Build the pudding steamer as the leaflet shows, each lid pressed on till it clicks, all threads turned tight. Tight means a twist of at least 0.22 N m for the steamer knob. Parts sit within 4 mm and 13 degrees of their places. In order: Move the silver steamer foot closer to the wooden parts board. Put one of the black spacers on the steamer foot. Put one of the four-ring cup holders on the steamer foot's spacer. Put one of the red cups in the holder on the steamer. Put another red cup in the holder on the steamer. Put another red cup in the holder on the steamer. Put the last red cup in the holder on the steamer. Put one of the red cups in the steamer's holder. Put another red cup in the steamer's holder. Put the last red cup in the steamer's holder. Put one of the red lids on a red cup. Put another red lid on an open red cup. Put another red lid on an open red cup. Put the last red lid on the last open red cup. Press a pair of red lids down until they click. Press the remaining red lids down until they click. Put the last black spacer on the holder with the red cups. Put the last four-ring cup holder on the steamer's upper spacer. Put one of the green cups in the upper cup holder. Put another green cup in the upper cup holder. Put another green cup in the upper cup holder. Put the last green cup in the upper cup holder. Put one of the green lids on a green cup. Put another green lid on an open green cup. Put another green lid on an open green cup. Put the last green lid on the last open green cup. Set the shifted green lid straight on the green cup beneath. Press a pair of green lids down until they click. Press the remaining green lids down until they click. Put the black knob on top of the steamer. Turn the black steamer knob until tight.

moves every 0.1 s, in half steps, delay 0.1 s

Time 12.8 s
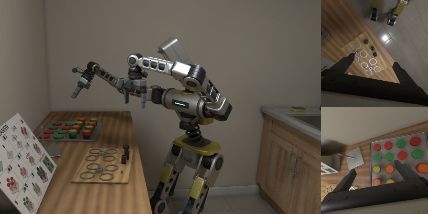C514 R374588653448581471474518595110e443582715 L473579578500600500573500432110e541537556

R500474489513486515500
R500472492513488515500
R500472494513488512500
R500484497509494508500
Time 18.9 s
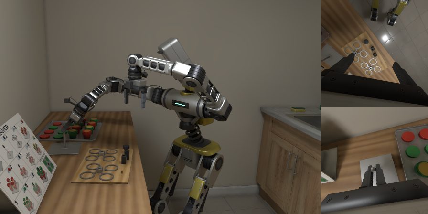C514 R376623598437577489483500599010e429571674 L473579578500600500573500432110e541537556

hold
hold
hold
R500500500 L503502497
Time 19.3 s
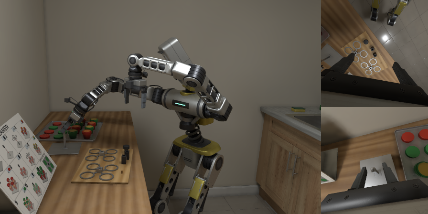C514 R376622599437577489483501599045e429571674 L473579578500600500573500432110e541537556

R501476499 L520508491504494498500
R507446496500496500500 L540514480508488497500
R531422488501486499500 L567524467514480494500
R560418480503474497500 L585530459517476491500
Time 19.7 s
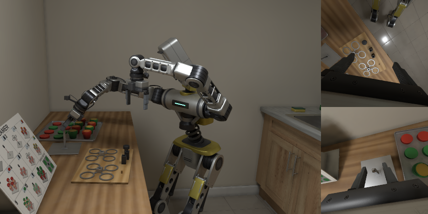C514 R376617598437577488482500598045e430569674 L477581576501600503576501435110e545538552

R592450469504460496500 L593534456517474491500
R613492461507450496500e506486517 L595534455518472490500e593522439
R622518458508446494500 L595536455520472491500e597526446
R625528458507444493500 L596534453520472491500e599532453
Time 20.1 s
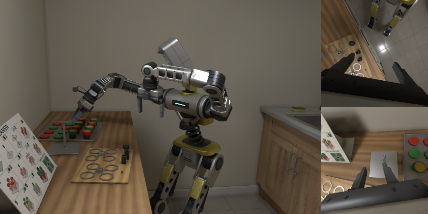C514 R397607591446579473452497588045e431564678 L499589565506598518588503453110e567543535

R626532459507444493500 L596534453520472491500e601538460
R626534459507446493500 L592534455518472490500e598542469
R626534459507446493500 L589534455518474490500e596546477
R625534461507446493500 L585532456517476491500e590548486
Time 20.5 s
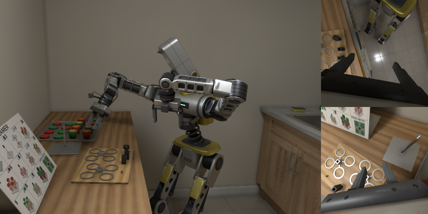C514 R420613583461583460424496565045e431564677 L516595557506595531596503471110e584550529

R626532462505444491500 L567524467513480493500e572538494
R626530462505446491500 L546516477508486494500e548526499
R623532465505446494500 L522508488e524512501
R615534468505450494500 L507504496501498499500
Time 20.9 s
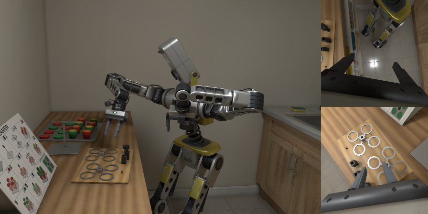C514 R447620575483586452405498530045e431565668 L531601549506591541599500485110e599558527

R579538478504466496500
R539542490503482497500
R511532497
R503516500
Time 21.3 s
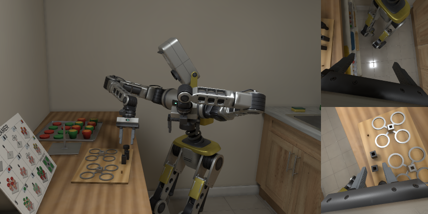C514 R465628570498588453400500504045e431567658 L532601549506591542599500486110e600559527

R500506500
hold
hold
hold
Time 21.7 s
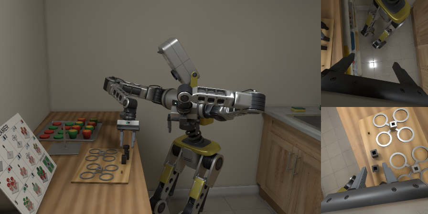C514 R465630570499588453400500503045e431568658 L532601549506591542599500486110e600558527

R501524499
R503548497
R503558497
R500550500
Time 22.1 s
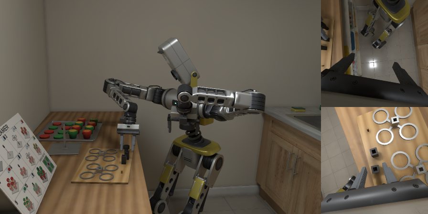C514 R466638570499588453400500504045e430573656 L532601549506591542599500486110e600558527

R500530500
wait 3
R500500500500500500460
R500500500500500500460
R500500500500500500460
hold
hold
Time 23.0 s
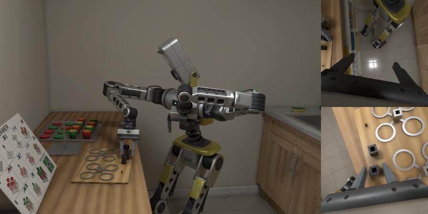C514 R466642570499588453400500504045e430575655 L532601549506591542599500486110e600558527

hold
R500500500500500500479
hold
R499484501e502486504
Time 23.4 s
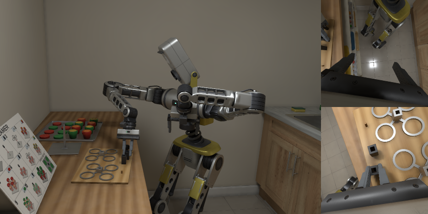C514 R466642570499588453400500503021e430575655 L532601549506591542599500486110e600558527

R496458502e502470513
R473438508500498500500
R437434520500494500500
R405440528499492499500
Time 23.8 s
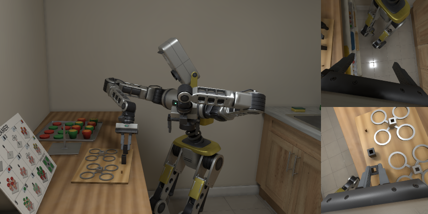C514 R462633571499588453400500502021e430570658 L532601549506591542599500486110e600559527

R389448533500492500500
R385456535500492500500
R385458535500492500500
R384458536500492500500e503504544
